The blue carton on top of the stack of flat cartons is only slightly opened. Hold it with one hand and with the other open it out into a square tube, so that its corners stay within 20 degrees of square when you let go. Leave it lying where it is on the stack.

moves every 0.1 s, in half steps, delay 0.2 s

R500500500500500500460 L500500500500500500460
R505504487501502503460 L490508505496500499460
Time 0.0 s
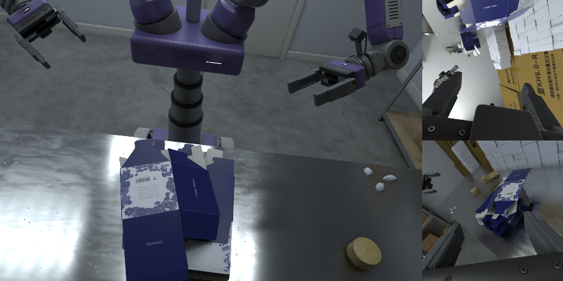C547 R426597405575537445434537435094e405516477 L564594383412528461527460412094e590527455

R514512469506504507460 L475522510493498495460
R523520451508506512460 L460536515488496491500
R527528440511508515460 L449546521483496489460
R531530435513508518460 L446550524482496487460
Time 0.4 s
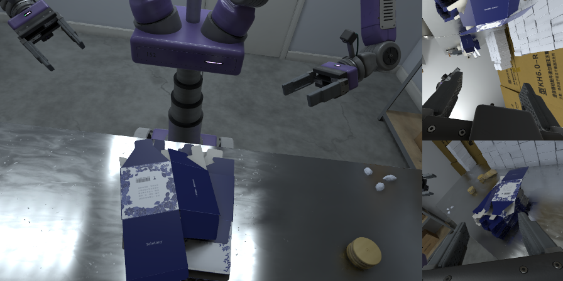C547 R428598401573541445431536437070e406516476 L560598385413528459527457414084e590527455

R532530433513510518460 L444552524482496487460
R529532434513510518460 L443552521482496487467
R529534434512510519460 L443552521482494487500
R529536434514510520471 L443550521480494486500
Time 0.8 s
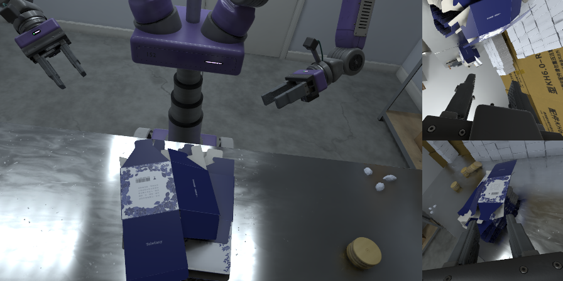C547 R435605386563554444423533445036e408517469 L548609390417530452524443422047e590527456

R529538436514512520500 L443552521478496485500
R526538437514512520500 L444552519478496485500
R526540437516512521500 L444550517476494484500
R525544439517512522500 L442548517474494484500
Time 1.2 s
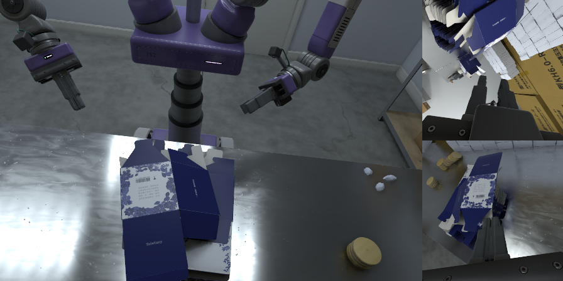C547 R441613372550568446415526454000e412520458 L535620394423530444521429433021e592531452

R526546442517512523500 L443548515475494482500
R526546443515512523500 L444548513475494482500
R523548445515512523500 L444546511475494482500
R520550448517512523500 L447544510475494482500
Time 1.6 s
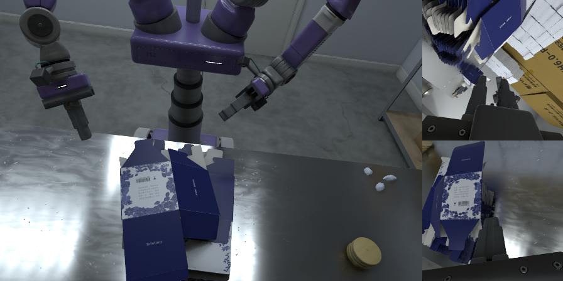C547 R447623359534581452408517464000e426524444 L523630397429528435514416448021e594544444

R518550451517512523500 L452540509475494482500
R517542461516512521500 L459532506478496485500
R512530475511508517500 L470522501483496489500
R505516487505504510500 L483512500490498492500
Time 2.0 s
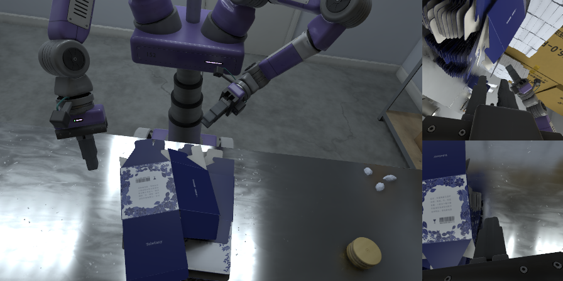C547 R451633348516591461404505473000e449532431 L511640399435524428505406465021e590561432

R501508496 L493504502
hold
R500500500
hold
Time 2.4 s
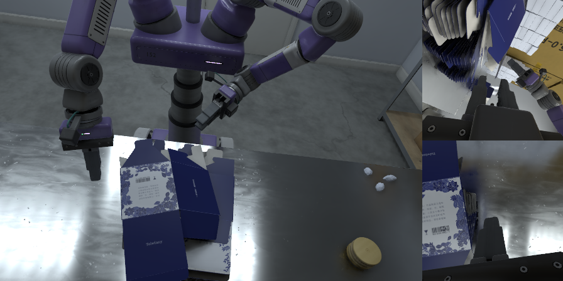C547 R453637345509593463403500476000e459539427 L508642399437522425500404471021e587568428

L497512490499498502500
L490530477501498503500
L488538470501500503500
L494534470
L499526474
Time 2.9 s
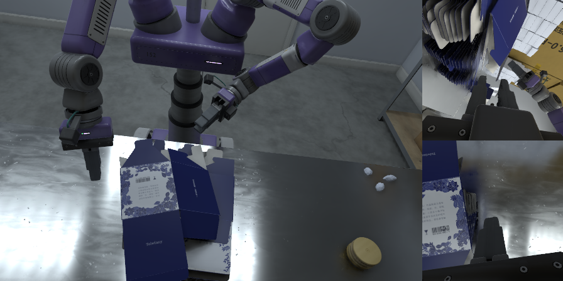C547 R452636345509593463403500476000e458539427 L507645397438522425502404471021e586572427

L502518473
L505514470
L506510468
L507508471
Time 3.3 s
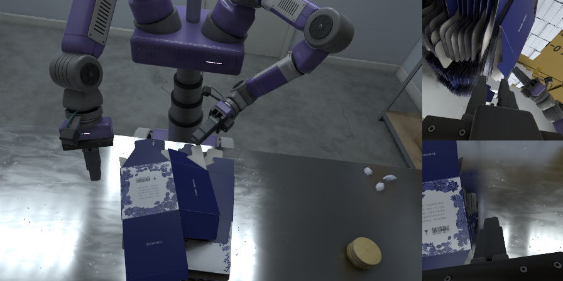C547 R452636345509593463403500476000e458539427 L507651391437521425502404471021e584576425

L507506475
L504504484
L501502492
hold
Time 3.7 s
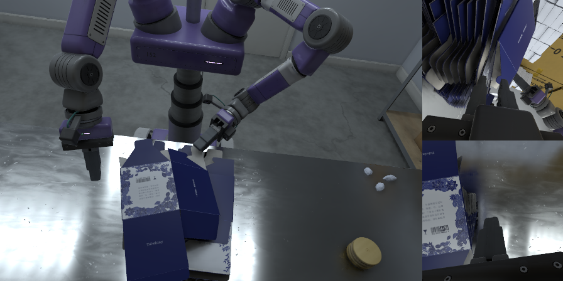C547 R452636345509593463403500476000e458539427 L508653385437522425502405470021e583576424

hold
R502504501 L500500500500500500479
R508518501
R516536504 L500502500
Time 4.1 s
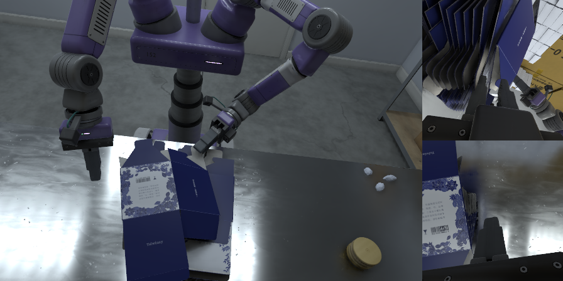C547 R452637345509593463403500476000e458539427 L508653383437522425502404470021e583576424

R522546504 L499504502
R526546505 L499504502
R529534507 L500504500
R529518507 L500504500
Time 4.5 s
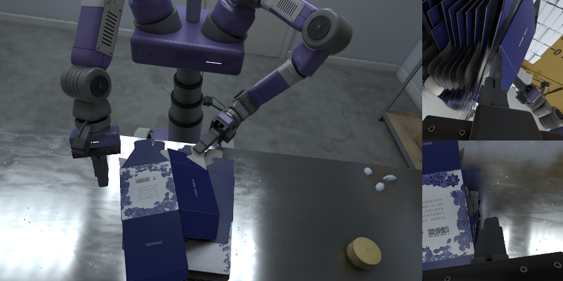C547 R456644346509593463403500476000e460542425 L508654384437522425502404470001e583576424

R529496507502500501500 L500504500499500502500
R531478509 L500504500500500504500
R537464510502500501500 L502504501502498505500
R547458511504500500500 L502502501502498505500
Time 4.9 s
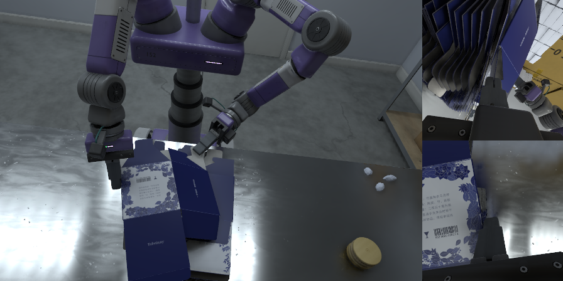C547 R463646348509593464403500476000e464543425 L508654384437521425503404471000e583577424

R554458514 L501502498502500505500
R561464515504500501500 L501502498
R565474516504500501500 L498502499501500503500
R566482517504500501500
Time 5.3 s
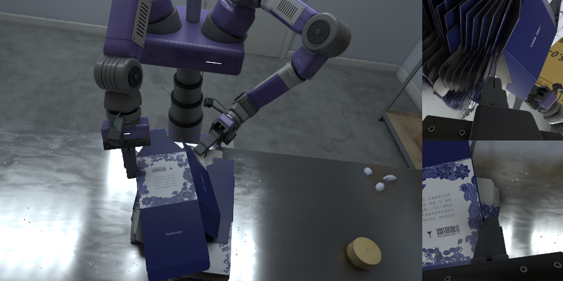C547 R473637350508594466403500476000e471538429 L508655384437520425507405469000e583579425

R565490516504500501500
R563496515
R551502513503500499500 L500500500
R538506508503500499500
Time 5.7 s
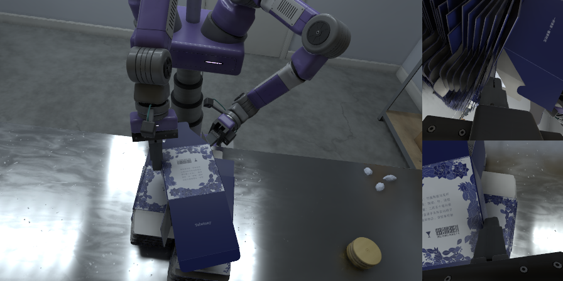C547 R487634354507595468403499476000e482536434 L508655384437519425508405469000e583579425

R522506504
R514502503
hold
R498500499
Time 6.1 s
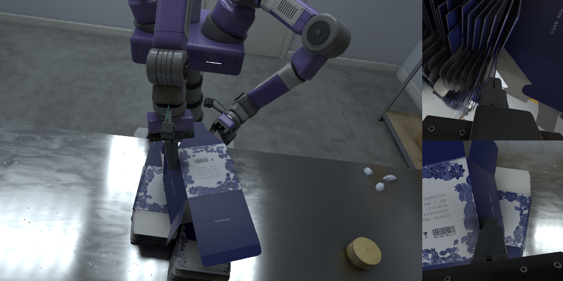C547 R494635356508595469403500476000e487538436 L508655384437519425508405469000e583579425

R482498495
R465496491
R447492486
R439488485
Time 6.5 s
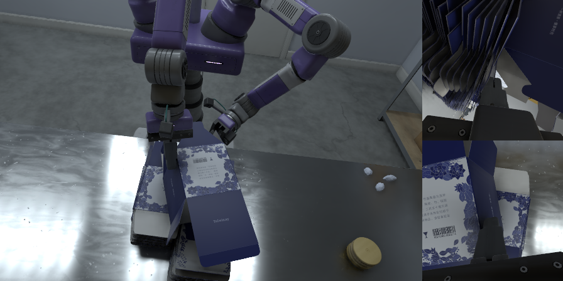C547 R492634355508595469403500476000e487537436 L508655384437519425508405469000e583579425

R439482485
R447480486
R469486492
hold
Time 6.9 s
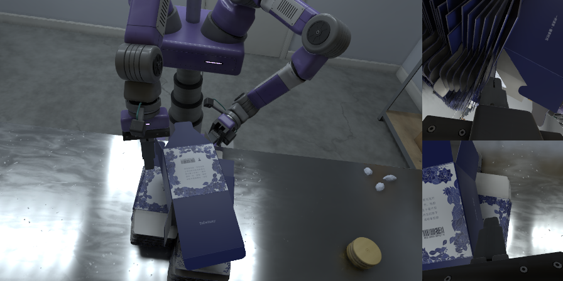C547 R479631352508595469403500476000e479536433 L508655384437519425508405469000e583579425

R500500500
R500502500
hold
hold
R490496498502500501540 L501500498500500500526
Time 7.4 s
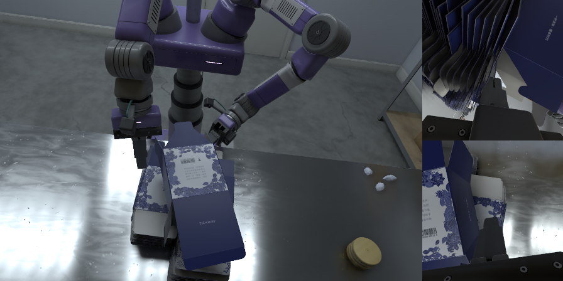C547 R477630351508595469403500476000e477535433 L508655384437519425508405469000e583579425

R478492496502500501540 L501496498
R467486496500500500540 L500494500
R464480499498500499540 L499490504e505494504
R464476504500500500536 L495486513e511496506
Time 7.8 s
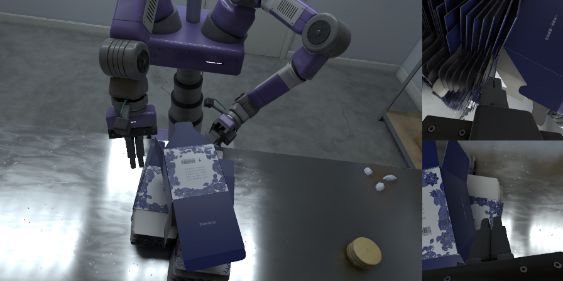C547 R474629351507595470403500476013e475535432 L508655383437519425508405469000e583579425

R467476509e489488502 L493486523e507494505
R469474514e477476515 L491484535
R473474520 L494480545
R475470521 L516472547
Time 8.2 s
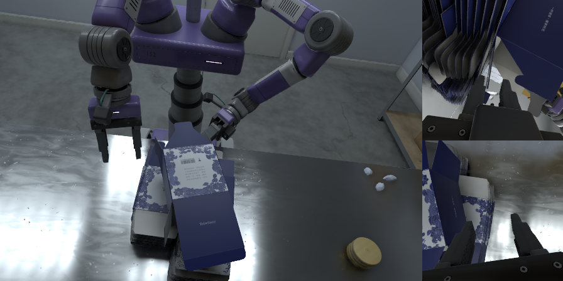C547 R466624352507595470403500476056e472531433 L507652387437520425508405469026e585578426

R480470525 L546464543
R484470526 L566450540
R485472528 L572438540
R487472529 L571434538
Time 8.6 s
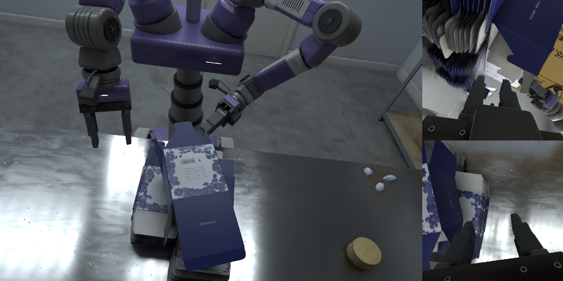C547 R461618357507595470403500476056e467525438 L513645397437520425508405469026e589573429

R489474530 L567436532
R493478523 L555446523
R494486515 L539462517
R497494507 L521480508
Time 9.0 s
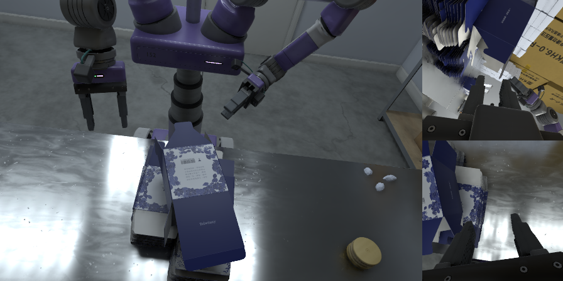C547 R458612363508595470403500476056e465519444 L528631405437520425508405469026e597554441

hold
hold
hold
hold
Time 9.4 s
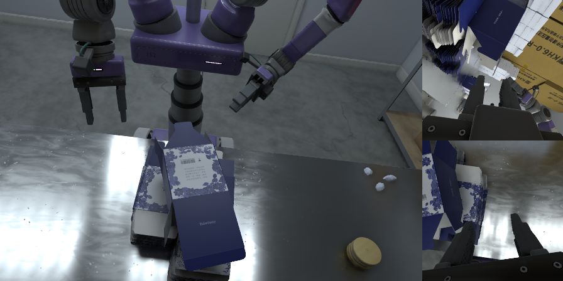C547 R458610364507595470403500476056e464517446 L532627406437520425508405469026e598547447

hold
hold
hold
hold
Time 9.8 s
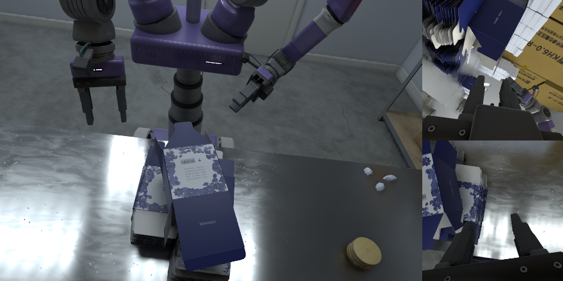C547 R458611364507595470403500476056e465517446 L532627406437519425508405469026e598547447

hold
hold
hold
hold
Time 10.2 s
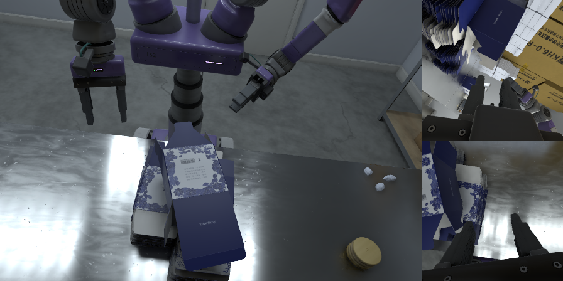C547 R458611364507595470403500476056e465517446 L532627406437519425508405469026e598547447

done
